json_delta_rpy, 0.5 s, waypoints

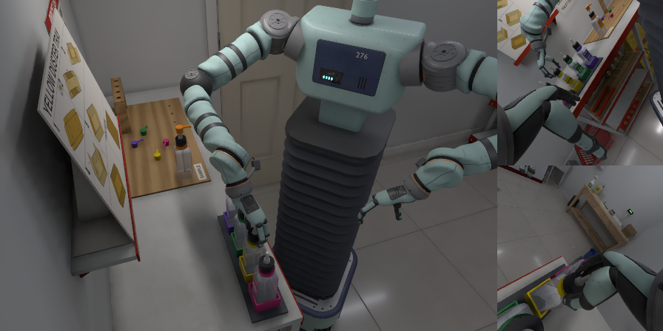R 525 -50 170, 0 -1 -100, 49 87 -1, 41, tips 13 12 104, 18 66 105, 4 66 105. L 337 211 182, 0 0 -100, -50 87 0, 81, tips 13 10 103, 18 -89 104, 3 -90 105. Base. Camera 1042 192 879, -68 -34 -65, -46 89 1

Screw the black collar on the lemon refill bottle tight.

{"right": {"position": {"x": -0.3, "y": 1.6, "z": 0.0}, "rotation": {"roll": 0.7, "pitch": 0.1, "yaw": 23.5}, "thumb": {"thumb_x": 0.1, "thumb_y": 0.1, "thumb_z": 0.0}, "index": {"index_x": 0.0, "index_y": 0.2, "index_z": 0.0}, "middle": {"middle_x": 0.0, "middle_y": 0.1, "middle_z": 0.0}}, "left": {"position": {"x": 0.1, "y": 0.4, "z": -0.1}}}
